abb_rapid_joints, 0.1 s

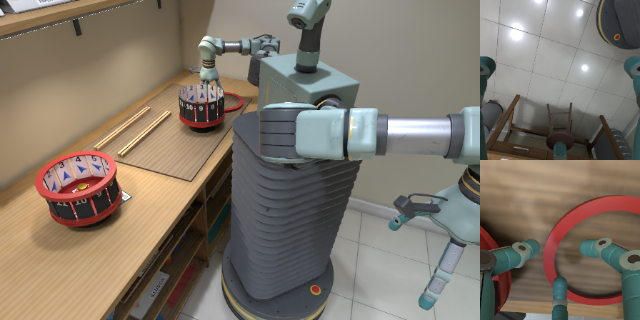R joints 97 129 -97 115 -131 111 -69, 100 -617 81, 0 0 -100, -94 -33 0, 50, tips 0 -33 146, 28 17 146, -29 17 146. L joints 115 22 60 103 -72 -129 2, 164 587 340, 0 0 -100, 0 -100 0, 142, tips 0 82 147, 71 -41 147, -71 -41 147. Torso joints 322. Base. Camera 587 713 759, -36 -71 -61, -90 43 3
T_ROB_R: MoveAbsJ [97.4,128.9,-96.8,114.6,-130.6,110.8,-69.1], vmax, fine, tool0;
T_ROB_R: g_MoveTo 50.4;
T_ROB_R: Set_thumb [0.0,-33.5,146.1];
T_ROB_R: Set_index [28.2,16.6,146.4];
T_ROB_R: Set_middle [-28.9,16.7,146.4];
T_ROB_L: MoveAbsJ [115.4,22.0,59.7,102.7,-71.8,-128.9,1.9], vmax, fine, tool0;
T_ROB_L: g_MoveTo 142.1;
T_ROB_L: Set_thumb [0.0,82.0,146.6];
T_ROB_L: Set_index [71.1,-41.0,146.5];
T_ROB_L: Set_middle [-71.1,-41.0,146.5];
Set_torso [321.8];
Set_base [0.0,0.0,0.0];

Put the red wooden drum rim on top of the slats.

T_ROB_R: MoveAbsJ [98.4,129.3,-100.2,113.9,-130.7,107.6,-69.9], vmax, fine, tool0;
T_ROB_R: g_MoveTo 51.2;
T_ROB_R: Set_index [28.3,16.9,146.3];
T_ROB_R: Set_middle [-28.7,16.3,146.0];
T_ROB_L: MoveAbsJ [115.5,22.0,59.7,102.6,-71.9,-129.0,2.0], vmax, fine, tool0;
Set_torso [320.9];
Set_base [0.2,0.0,0.0];
